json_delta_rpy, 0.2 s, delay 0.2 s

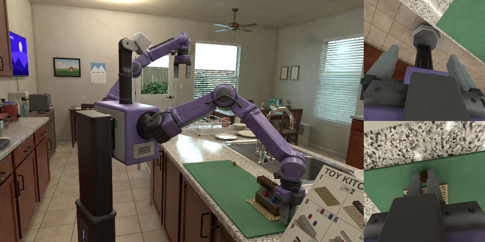R 304 -697 31, 0 0 -100, -92 39 0, 14. L 480 95 526, 0 0 -100, 0 -100 0, 94. Base. Camera -520 -1046 523, 65 74 -18, 75 -66 3

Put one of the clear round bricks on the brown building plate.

{"right": {"position": {"x": 1.1, "y": 1.8, "z": 43.0}, "grip": 0.00}}
